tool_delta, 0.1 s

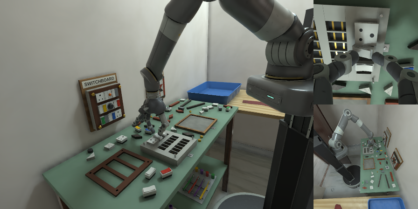R -32 386 715, 0 100 0, -79 0 62, 23, tips 0 -25 175, 30 125 157, 0 21 178, -30 124 157. Base. Camera 1291, -2 33 94, 100 8 0

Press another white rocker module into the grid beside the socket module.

R500500502500500500490t500501500i500499500m500498500r500501500 B500500500
